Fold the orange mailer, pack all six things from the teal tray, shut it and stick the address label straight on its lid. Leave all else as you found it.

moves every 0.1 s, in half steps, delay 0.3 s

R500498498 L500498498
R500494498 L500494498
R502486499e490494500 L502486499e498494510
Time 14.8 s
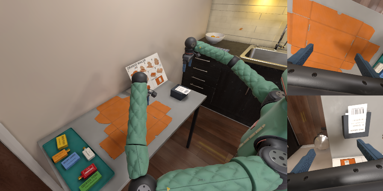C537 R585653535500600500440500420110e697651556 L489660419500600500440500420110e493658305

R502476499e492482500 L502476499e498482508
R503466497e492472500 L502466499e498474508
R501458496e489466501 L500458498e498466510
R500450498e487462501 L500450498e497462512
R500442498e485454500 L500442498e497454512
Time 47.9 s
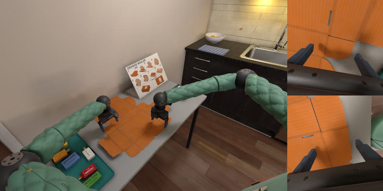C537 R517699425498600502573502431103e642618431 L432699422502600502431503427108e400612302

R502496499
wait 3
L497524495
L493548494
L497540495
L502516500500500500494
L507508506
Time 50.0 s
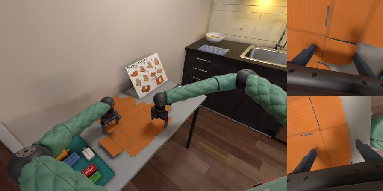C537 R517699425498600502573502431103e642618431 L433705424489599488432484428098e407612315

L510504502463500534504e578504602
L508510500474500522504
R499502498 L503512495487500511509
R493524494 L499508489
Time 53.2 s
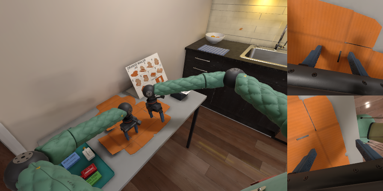C537 R515692430521595478559470425104e628616431 L472705404513598488431500428069e402617305

R514512590516578502500
R514510592518582500500
R517510589516580500500e496508499
R518510591516580502500
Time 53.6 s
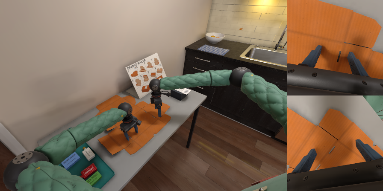C537 R518695450507598483506482402107e636615431 L472705404513598488431500428069e402617305

R515508586516574502500
R509506554510548500500
R502500515
hold
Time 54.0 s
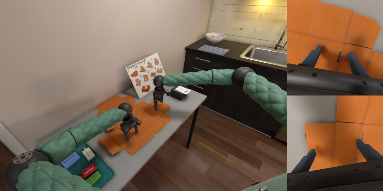C537 R521697470500600493448494415107e639615431 L472705404513598488431500428069e402617305

hold
hold
R502498499
R502516500
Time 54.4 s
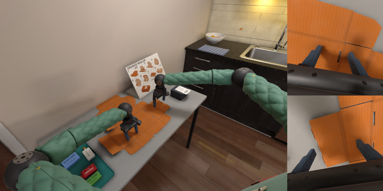C537 R522698477499600498431497428107e639616431 L472705404513598488431500428069e402617305

R501544504e470532497
R499550504e468530496
R498530500
R497514495502502500497
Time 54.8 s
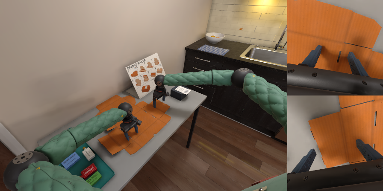C537 R522703478499600498431497427107e638618431 L472705404513598488431500428069e402617305

R496508491
R497514489502500499494
R498520491503500497495
R500524494503500495494
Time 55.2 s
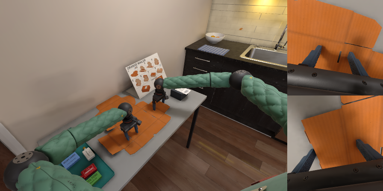C537 R522707477498600498431497428104e637620431 L472705404513598488431500428069e402617305

R500524494
R500522494509500490500
R500516494517500484500
R498510493527500476500
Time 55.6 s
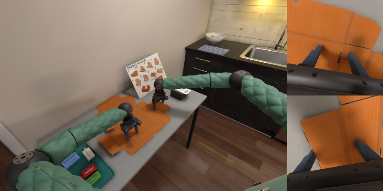C537 R521707477498600499431498428100e636620431 L472705404513598488431500428069e403618305

R498504491533500469500
R496502491535500466504
R495502488538498464504e415474495
R495502488538498464504e409476492
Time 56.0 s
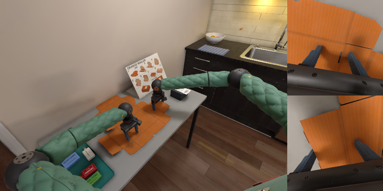C537 R521705477509599510431513429099e633617431 L472705404513598488431500428069e403618305

R495504488535500466504
R498506491526500471504
R501510494515500483504
R505514497506498493504
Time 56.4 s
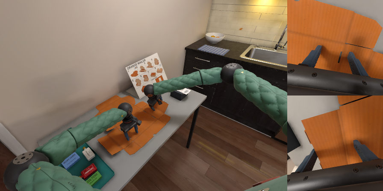C537 R519701475532588535438547437092e620608431 L472705404513598488431500428069e403618305

R506516500503498497500
R506516500
hold
hold
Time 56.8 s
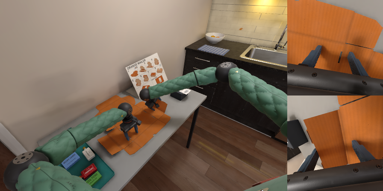C537 R518699474540581543443559442086e612605430 L472705404513598488431500428069e403618306

R508506502500498498510
R511494505496498501521
R515470508479498517500
R514444501463492532521e576494511 Le504506507
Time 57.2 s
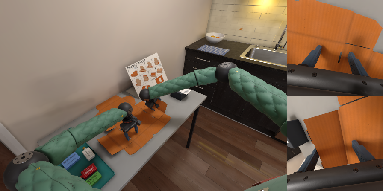C537 R518699474541581543444559442084e611605430 L472705404513598488431500428069e403617306

R511454472458468529500e576496509
R501478438463440517500
R494502418473424508500
R490514415481420501500
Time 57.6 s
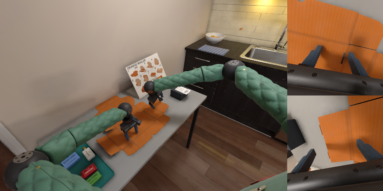C537 R520693475526592528440538430108e622604431 L472705404513598488431500428069e402617305

R491520411482416500500e515520500
R494520410482418500496e508514500
R494518408484418500500e506518500
R494518408484416500495e498522500
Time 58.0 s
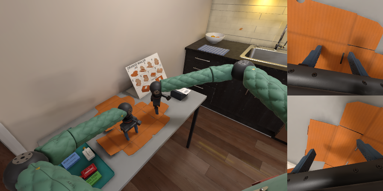C537 R518694457508598519489520403108e635605432 L472705404513598488431500428069e402617305

R494516408484416500500
R497518415484424500500
R499510446490452500500
R502502482
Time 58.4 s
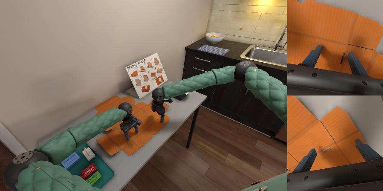C537 R516698438499600509549508413103e638606432 L472705404513598488431500428069e402617305

R503498497498498500500
hold
hold
R491518494500502500503
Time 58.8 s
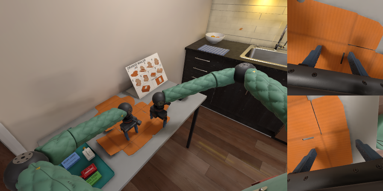C537 R516701428498600502573503431103e638609432 L472705404513598488431500428069e402618305

R483538487e468530498
R486534490e468524498
R494516499500500500497
R497510503
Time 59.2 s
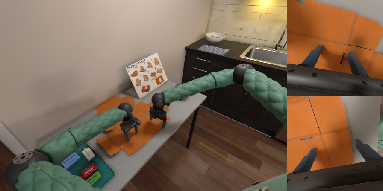C537 R514705427499600501572502431106e635611432 L472705404513598488431500428069e402617305

R497512505500500500495
R499518506
R499524504499500498494
R499528504497500497500
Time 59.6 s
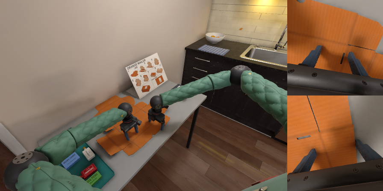C537 R512707427498600502572503431100e633612432 L472705404513598488431500428069e402617305

R500530502493500494492
R500526502487500486500
R504522501481500479500
R501516502472500470500
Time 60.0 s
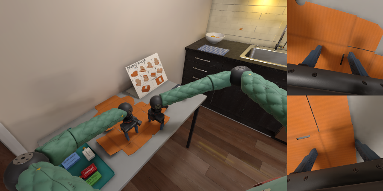C537 R511707428498600502572502431098e633613431 L472705404513598488431500428069e403618306

R500512502468500463500
R499512504466500463500e414524489
R497514505468500465500
R499514506469500466492
